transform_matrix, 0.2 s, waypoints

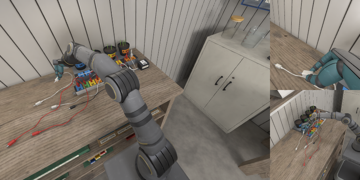R 625 231 136, -12 50 -86, 96 27 2, 1, tips 13 28 104, 13 47 105, 6 37 54. Base. Head -30 49. Camera 7 119 570, 57 -34 -75, -51 -86 0
matrix: -0.245 0.961 -0.125 0.625 0.820 0.274 0.503 0.231 0.518 0.021 -0.855 0.136; gripper: 0.001; thumb: 0.013 0.028 0.104; index: 0.013 0.047 0.105; middle: 0.006 0.037 0.054
base: 0.000 0.000 0.000
head: -0.532 0.849

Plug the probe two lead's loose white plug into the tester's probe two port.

matrix: -0.273 0.958 -0.084 0.632 0.900 0.286 0.330 0.159 0.340 0.014 -0.940 0.152; gripper: 0.000; thumb: 0.016 0.048 0.096; index: 0.017 0.027 0.096; middle: 0.006 0.038 0.053
